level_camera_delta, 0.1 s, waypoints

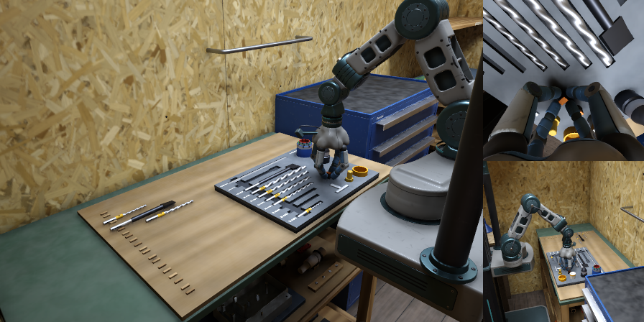R 262 516 1020, 0 100 0, 73 0 69, 18, tips 0 -19 157, 20 0 158, 0 18 157, -21 0 158. Base. Camera 567, -1 42 91, 100 3 0

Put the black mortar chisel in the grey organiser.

R500500500501500500503t500498500i501500499m500502500r500500499 B500500500
